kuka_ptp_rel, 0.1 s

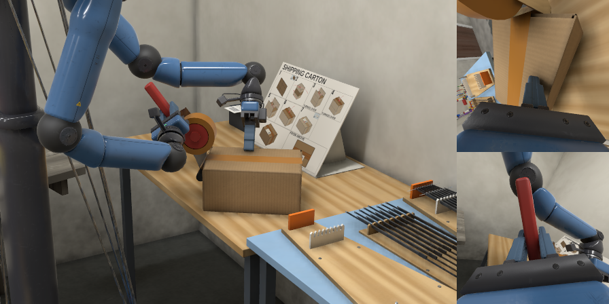R joints -7 -32 105 116 -66 25, 299 -4 254, 40 88 26, 64 -48 60, 26. L joints -22 33 54 35 -97 -14, 505 -96 138, -35 -47 -81, 50 64 -58, 0. Torso joints 746. Base. Camera -531 -1729 821, 48 81 -34, 86 -51 0

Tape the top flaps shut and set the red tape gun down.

R: PTP_REL {A1 0.46, A2 0.12, A3 0.18, A4 -0.32, A5 -0.35, A6 1.04}
R: GRIP(0.0)
L: GRIP(0.3)
